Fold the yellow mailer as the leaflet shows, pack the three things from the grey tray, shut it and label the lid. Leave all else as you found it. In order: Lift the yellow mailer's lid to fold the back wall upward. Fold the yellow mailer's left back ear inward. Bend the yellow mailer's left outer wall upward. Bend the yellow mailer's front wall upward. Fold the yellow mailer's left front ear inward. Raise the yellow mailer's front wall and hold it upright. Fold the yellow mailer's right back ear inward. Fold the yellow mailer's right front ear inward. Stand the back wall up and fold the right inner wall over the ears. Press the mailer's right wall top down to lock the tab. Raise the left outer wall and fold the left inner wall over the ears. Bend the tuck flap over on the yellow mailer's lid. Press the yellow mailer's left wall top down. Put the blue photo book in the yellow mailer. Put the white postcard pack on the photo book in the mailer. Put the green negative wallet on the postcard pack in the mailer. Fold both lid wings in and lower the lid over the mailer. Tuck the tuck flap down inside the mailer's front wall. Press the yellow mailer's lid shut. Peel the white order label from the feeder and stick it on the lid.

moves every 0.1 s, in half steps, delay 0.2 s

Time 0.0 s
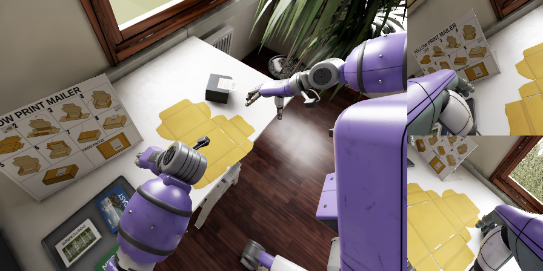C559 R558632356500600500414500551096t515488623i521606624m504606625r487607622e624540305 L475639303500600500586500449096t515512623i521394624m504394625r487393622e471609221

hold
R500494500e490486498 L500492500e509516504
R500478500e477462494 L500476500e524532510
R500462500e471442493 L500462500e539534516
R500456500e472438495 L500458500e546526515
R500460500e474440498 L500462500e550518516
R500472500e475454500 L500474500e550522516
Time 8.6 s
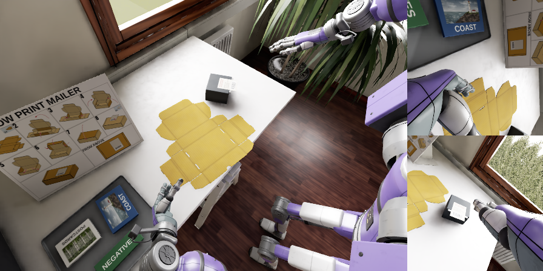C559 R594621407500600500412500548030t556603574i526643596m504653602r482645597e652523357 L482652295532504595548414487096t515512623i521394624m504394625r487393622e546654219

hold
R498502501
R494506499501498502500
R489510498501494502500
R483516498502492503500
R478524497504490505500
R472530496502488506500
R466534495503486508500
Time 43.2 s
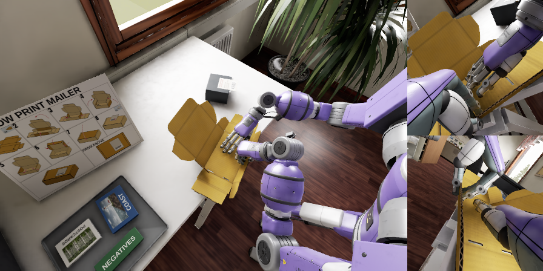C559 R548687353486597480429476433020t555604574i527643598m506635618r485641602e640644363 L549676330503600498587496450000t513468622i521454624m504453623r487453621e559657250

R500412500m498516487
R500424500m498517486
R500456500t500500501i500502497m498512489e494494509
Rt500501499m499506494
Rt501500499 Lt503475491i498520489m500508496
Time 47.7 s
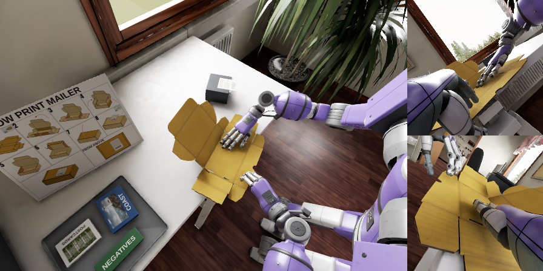C559 R548694359481596478430471435030t555604574i527643597m504654601r482645597e639646361 L551682303472581552538559429046t515484625i521422625m504424625r487422622e540641195

Rr499490510 L471510459518522511500e487454460
Rr499489510 L483506478509514506500e493476480
Ri500496504
hold
Rm498485514r500489511 L498500501
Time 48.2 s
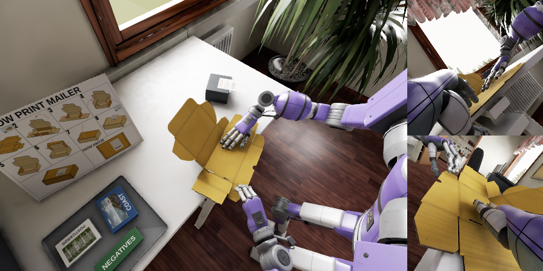C559 R548694359481596478430471435029t555604574i527642598m504654601r482644598e639646361 L546684295476572565521569431046t515484625i521422625m504423625r487422622e537632186

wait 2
Rr499490510
Rm498484515
L498500504
L498502504
hold
Rr499490510
Ri499497504
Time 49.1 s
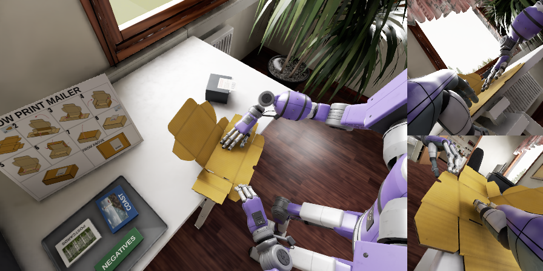C559 R548694359481596478430471435029t555604574i527643597m504654601r482645598e639646361 L546684295476572565522569431046t515484625i521422625m504423625r487422622e537632186

hold
R506522501 L488500507
R506518501m498483516r500490509 L474498515
R504518502i500498503m499483516r500491509 L465496519
L463496518
R507520502 L471484512
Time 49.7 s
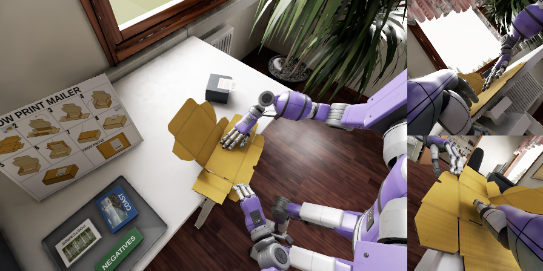C559 R548694359481596478430471434029t555604574i526642599m504653602r482644599e639646361 L542684297476572565522569431046t515484625i521422625m504423625r487422622e536632187

L484466505
Ri500499501r500492508 L494456502
L500452507
Rr500493507 L507458520e488494507
Ri500499501 L513464530t500499499e487506520
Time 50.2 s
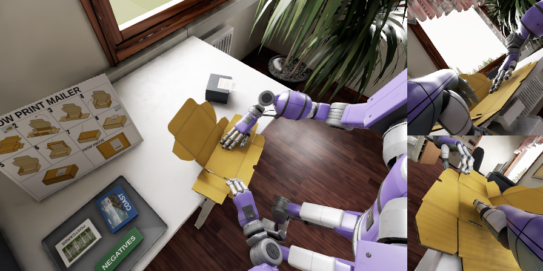C559 R548694359482596478430472434029t555604574i526643598m504653602r482644598e639646361 L538676299476572565522569431047t515484625i521422625m504423625r487422622e534628186

L517476539e492518529
Ri500499500m499484515 L520486543t502494499e495526536
L522498546t503492500e499532541
Rr500493507 L521512541e504534542
L518524537t503495500e508532537
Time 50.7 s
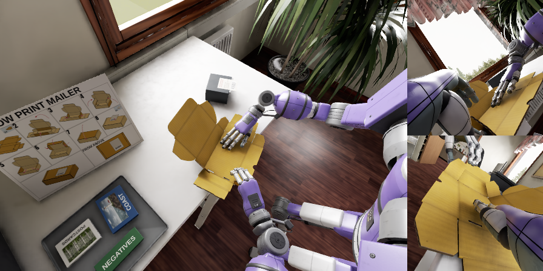C559 R548694360482596479430472434029t555604574i527643598m504654602r482644598e639646361 L542669308476572565522569431049t514487624i521422625m504423625r487422622e531633193

Rm498484515r500494506 L515534529e511530532
L508526517
Rm498484515 L503512508
L514502509499508496500t501502501
R504520502 L535498513497522490500t501503501
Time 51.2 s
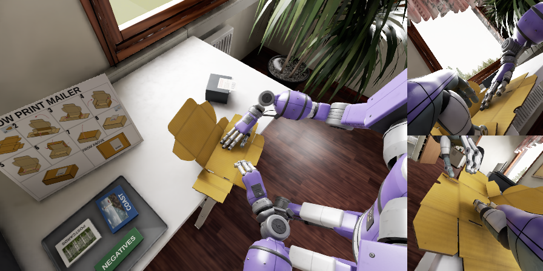C559 R548694360482596479430472434030t555604574i527643597m504654602r482644598e639646361 L546675315476572565522569431042t515480624i521422625m504423625r487422622e533639200

Rm499483514 L550494520495532484500t501505501
L553492520495534484500t501505501
Ri501499501m499483515 L547504525498528487500t500503500
Rm498482516 L539526531497520490500t499501500e493512538
L526548538498510494500e508528544
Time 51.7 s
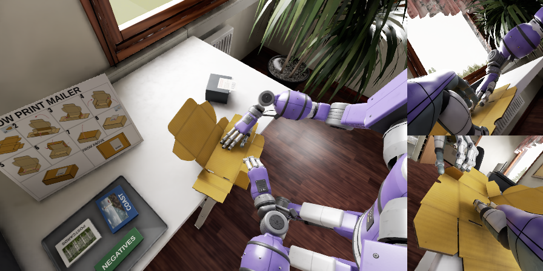C559 R548694360482596479430472434029t555604574i527643597m505653601r482645598e639646361 L557674319498575566513566426046t516484625i521422625m504423625r487422622e529637204

L514558542e523536540
Ri500499502 L495542544e516528538
Rr499494506 L474518545e498510537
L471502532
Rm498481517 L485498516
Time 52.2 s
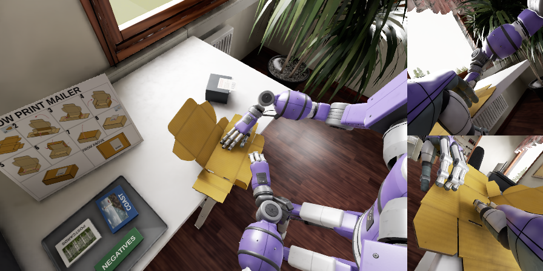C559 R548694360482596479430472434029t555604574i527643597m505653601r483645598e639646361 L561684329505576565510564424047t515484625i521422625m504423625r487422622e532643214

L495500504
Ri500499501 L497500502500500500500
Li500501500m500501500r500501500
Rr500495506 L492488503494492499500t499499500i500505500m500504500r500505500
L489472506486480498500
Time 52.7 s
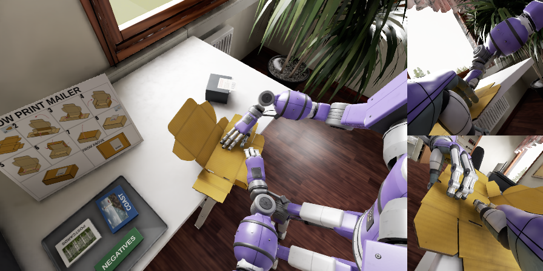C559 R548694359482596479430472434029t555604574i527643598m504653601r482644598e639646361 L559684332505576565510564424048t516486625i521422625m504423625r487422622e531643216

L485470506479474499500i500505500m500504500r500505500
Ri500500501m499481517r500495505 L486478505476474498500i500501500m500501500r500504500
Ri499500500r500496505 L488484504475476497500t499488498i500505499m500501499r500504500e481486545
Ri499500500 L489488506474476495500t501475495i500511497m500505498e486490548
Ri500499501r500496504 L486492505475474494500t502464489i500519495m501510498r500500499e495496546
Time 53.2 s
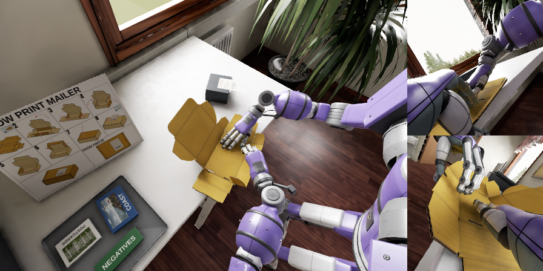C559 R548694360482596479430472434030t555604574i527643597m504654601r482645598e639646361 L556679333495586551529550418041t516484624i521429625m504427625r487429622e525639224

Ri500499500m498481518r500495505 L488492507475474494500r500503500
Ri501500500m499481518r500494506 L486490508476474495500t498509503i500490503m500497502r500501500
Ri501500500r501496504 L488492507478474494500t497516505i500486504m500494503r500499500
L488494507481470495500t496517504i500487503
Rm500480517r501497503 L491498504482468493500t496509501i500497500m500499500r500498500
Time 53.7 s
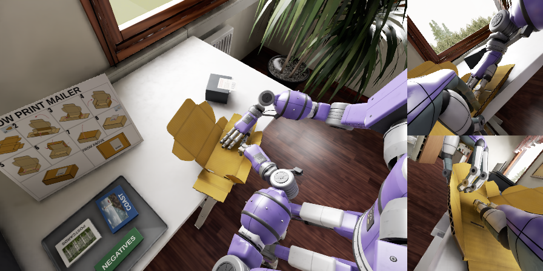C559 R548694360481596479430472435030t555604574i527644597m503653603r482644599e639646361 L553677333490595530550531419027t517474624i521433625m504431625r487431621e526640236

Rr501497502 L492498503482470493500e519510545
Rm500481517r501497502 L491498504482470493500t498498500e518506547
Rm500483515r501497501 L491498504484470492500t499495500e522508546
Rr501498500 L494500505485470494500t500492499e524508542
Rm500482516r501499499 L494500505489478496500t501489499
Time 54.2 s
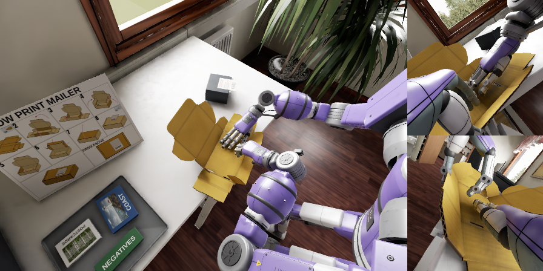C559 R548694360481596479430472435030t555604574i527643597m504653602r482645598e639646361 L551677333491599512572515433042t513487625i521430625m504430625r487430621e531643247

Rm500482516r501497501 Lt502488499
Lt503488499
Rm501481517r501498502 L498498504500498500500t504487499
Rr501498502 Lt504487498
Rm502480518r501498503 L496500505500500500500t504487498
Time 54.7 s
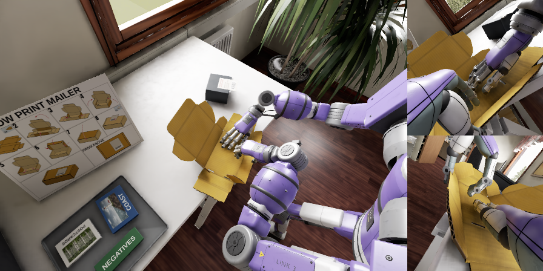C559 R548694360482596479429472435030t555604574i527644596m503654601r482644596e639646361 L551677333492599507579510440036t512481625i521430625m504430625r487430621e534644251

Lt505488498
L495498504
Rm503480518r501497504 Lt504493499r500501500
Ri500499501m503479518 L495500504499496498500t501499500i500504500m500504500r500505500
L494500505495492494500t501501500
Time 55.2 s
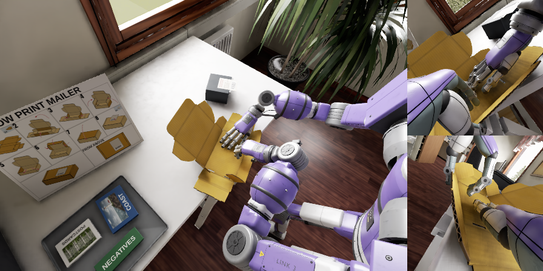C559 R548694360482596479429472435030t555604574i527644596m503654601r482645596e639646361 L551677333492599506579510440031t515476624i521430625m504430625r487430621e534644251

Rm503479518r501496505 L495500506496490491500i500504500m500504500r500505500
Rm503479518r501496505 L495500506496488491500t501499500i500504500m500504500r500505500
Rr501497505 L496500505496488491500t501498500i500504500m500504500r500504500
Rm503479518 L496500505494488489500t502498500i500504500m500504500r500505500
Rr501497504 L494500505493488490500i500504500m500504500r500505500
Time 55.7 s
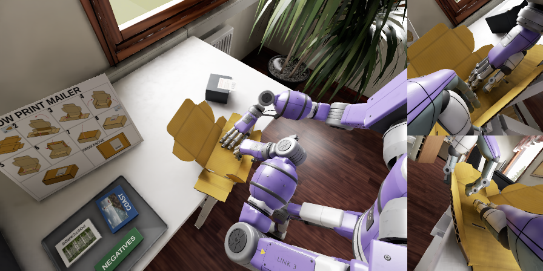C559 R548694360482596479429472436030t555604574i527643597m504654601r483645597e639646361 L550677333498600502585502447031t513483624i521436625m504437625r487438621e536645254

Rm503479518r501498503 L495500506494488492500i500504500m500504500r500505500
Rr500498502 L496500505497490492500i500504500m500504500r500505500
Rr500497504 Li500504500m500505500r500505500
Rr500497503 Li500504500m500505500r500505500
Li500505500m500505500
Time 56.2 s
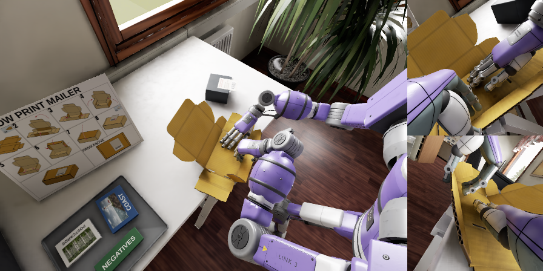C559 R548694360481596479429472436030t555604574i527643597m504653602r483645598e639646361 L550678333505600497589494454027t512485625i521442625m504443625r487445622e538645256

Rm504479518r500495505 Li500505500m500505500r500502500
Rr500497503 Li500505500
R506508498r500498502 Lt503487499i500502499m500500499r500503500
R508492497 Lt504475496i499507496m500502498r500502500
R506474498r500498502 Lt506463490i499513493m500506496
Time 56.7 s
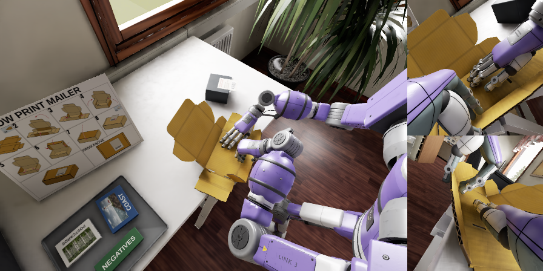C559 R548693360482596479429472436029t555604574i527643597m504653603r483644598e639646362 L550678333505600497589494454020t512484625i521449625m504449625r487449622e538645256

R506458498i500501500r500500499 Lt505462486i499514492m500507496
R503438500m504483513r500502498 Lt504467487i498515492m501509496r500501500
R500422500m501492506 Lt502476491i497520490m501511495r500502500
R498412501m498512491 Lm501512495
R500414500m497518486
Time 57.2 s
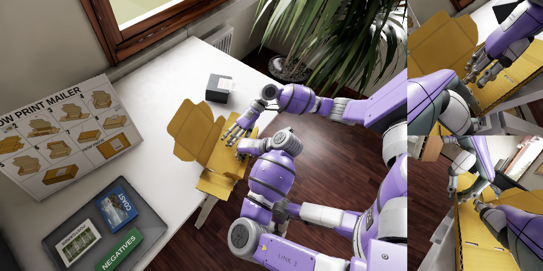C559 R549680360486597481428477434018t555604574i527644597m508631621r483645597e640642366 L549677333505600498589495455000t516466622i521452623m506451624r487452622e538645256

R500440500m497516486
R500474500m498508492 Lt503473489
Rm499506494
hold
hold
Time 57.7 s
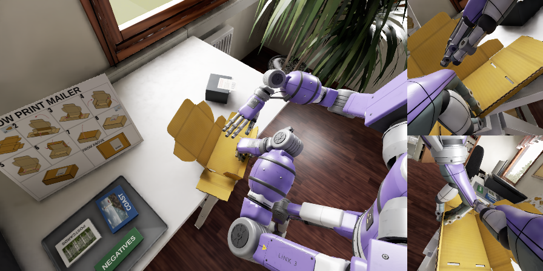C559 R549668360487597481428478434029t555604574i527644597m504653603r483645597e640638370 L549677334504600498589495455000t515468623i521454624m503453624r487453622e538645256

hold
Rt501500500i500500499m500500499
Rt515488507i499494506m500497503r500499501 Lt502474489m502510493
Rt523461525i497486514m500484513r501492508
Rt508432541i495471523m500470519r502485513
Rt470413543i496470520m500467517r504475518
Rt441421525m500470510r504471516
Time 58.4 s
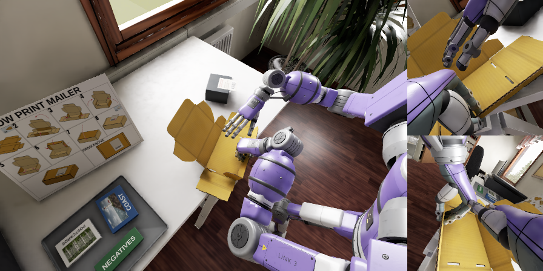C559 R549668360487597481428478434043t575581590i525634607m504643612r483640603e640638370 L549677334504600498589495455000t515468622i521454624m504453624r487453622e538645256

Rt450452508i499489505
Rt473476497r501488504
Rt490492498r500496501
R498500501497504500500t496504500i500496501m500495500r500495500 L498506497498502497500t501474490i498519489m501510494
R492498509494516495500t498512501i500491501m500490500r500490500 L481506492494502489500
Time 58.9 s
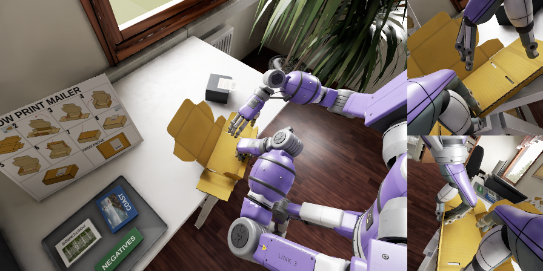C559 R549668360487597481428478434096t518490624i521606624m504607626r488607621e640638370 L549677334504600498589495455000t515468622i521454624m504453624r487453622e538645256

R486496515490526490500t499513501i500487501m500489500r500487500 L464504485494502485500
R482496519488532487500t500512500i500488500m500489500r500487500 L451504479494502485500
R482496519486532488500t500511500i500489500m500489500r500487500 L449504473496502491500e469490466
R482496519486532488500t500511500i500489500m500489500r500487500 L449504469496500495500e468488461
R483496518489532488500t500505500i500489500m500488500r500489500 L447504467
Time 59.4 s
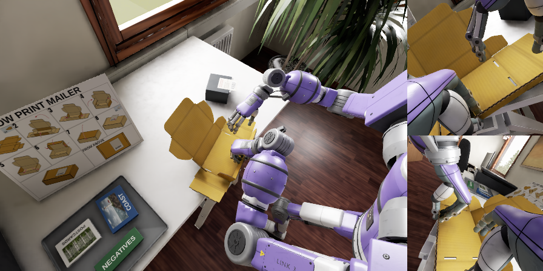C559 R546667363490597476416479450071t515505625i521590625m504593626r488591621e639638370 L543676330513599494588486454000t514468623i520455623m504453624r487453622e533643251

R483498518488532487500t500503500i500495500m500495500r500495500 L446504466499500498500m501511493r501506497
R483498518488532487500t500503500i500496500m500495500r500497500 L450504467
R483496518489532488500m500497500r500499500 L451506469
R483496518489530488500t500499500i500499500m500499500 L459508473500502500500
R483498518489532488500t500505499i500496499m500498499 L477516483m500509494r502503498
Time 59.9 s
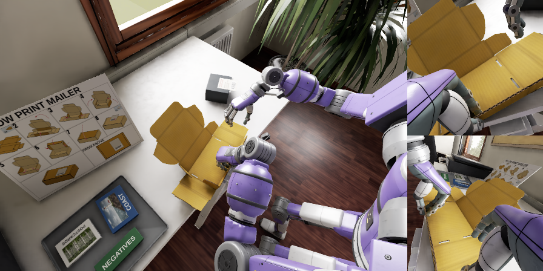C559 R542666367493594467403486480050t515514625i521578626m504580626r488579621e637638370 L530677322514599494587484454000t514468623i520456623m505454623r487454621e527641241

R483500518489532488500t500502500i500500499 L492522493
R482500519486532488500i500501500 L498522497
R479502519486532488500 Lt505469487i499512494m500505498r500501499
R479504519488532487500
R478508517489532488500
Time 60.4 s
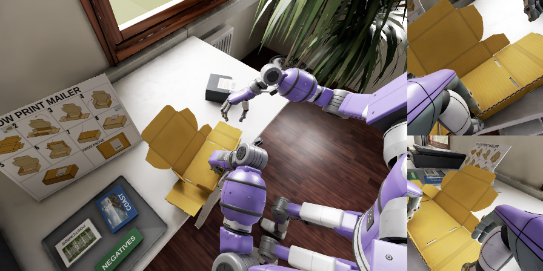C559 R538665372492590458401496509046t515516625i521577625m504577625r488578621e634639370 L525677320514599494587485453000t514469623i520457622m505455622r489456620e526641238

R475512519489530488500
R472516519489530488500
R466522518488532487500
R463530518488532487500
R461534517489532488500
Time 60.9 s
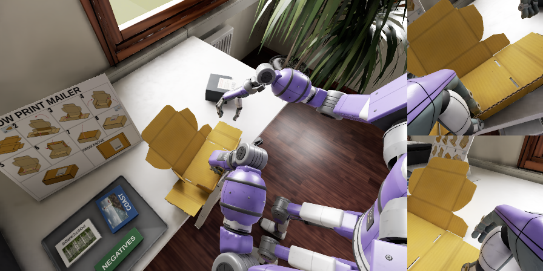C559 R531668376489586451408509537047t515516625i521578625m504577625r488578621e628641369 L525677320514599494587485453000t514469623i520457623m505455623r488455620e526641238

R465532517490528490500
R479518509495516494500
R492506503
hold
hold
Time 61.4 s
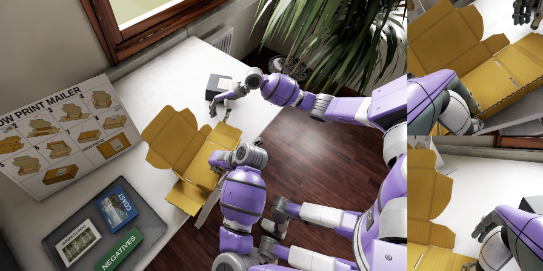C559 R523674379485583446419521555046t515516625i521578625m504577625r488578621e620642367 L525677320514599494587485453000t514469623i520457623m505455623r488455620e526641238

hold
hold
R498502504
hold
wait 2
R474504492500490500500 L499520496495500494500
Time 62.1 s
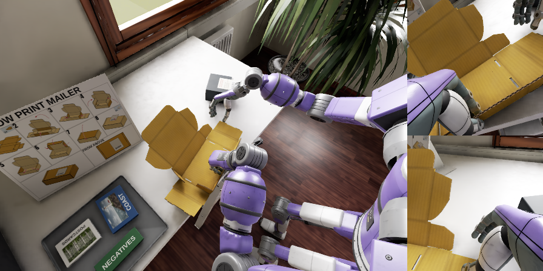C559 R524674380485583447419520555046t515516625i521578625m504577625r488578621e620642367 L525677320514599494587485453000t514469623i520457623m505455623r488455620e526641238

R450508480500482500500 L499520498493500490500
R444508462
R463506451500496500500
R497500450496500505500 L502518496
R529494458493502510500
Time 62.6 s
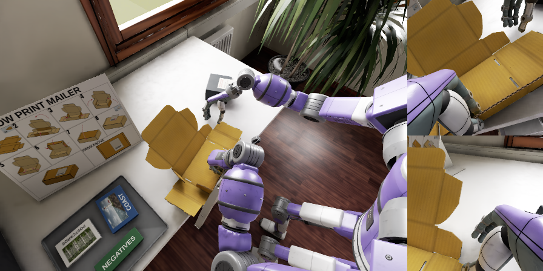C559 R515676374489583445415521548046t515516625i521578625m504577625r488578621e611642365 L525677320518598492586481453000t514469623i520457623m505455623r488455620e526640239

R544488462492502519500
R541486459491502524500
R522494453490502530500
R501500449490502533500i500498500
R480506445494500522500i500498500e508530451
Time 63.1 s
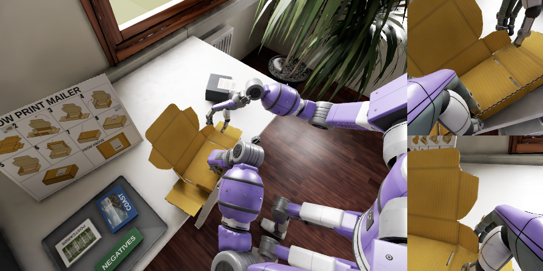C559 R522673362476577441413510549047t515516625i521579625m504577625r488578621e627649359 L525677320518598492586481453000t514469623i520457623m505455623r488455620e526640239

R469506446497500510500i500498500
R473504465
R489502488
hold
Ri500501500
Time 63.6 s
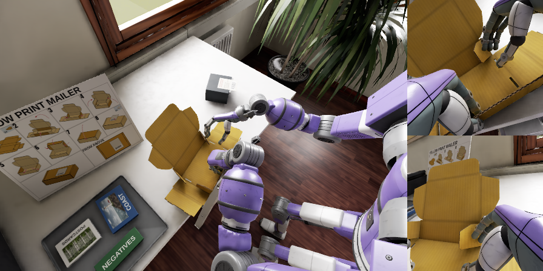C559 R517673351465571439413500549046t515516625i521576625m504577625r488578621e627654351 L525677320518598492586481453000t514469623i520457623m505455623r488455620e526640239

hold
hold
R511490522503500500500t500505499i500495500m500496500r500495500
R524478545508500501500i500495500
R530472555510500503500t500505500i500495500m500496501r500495500
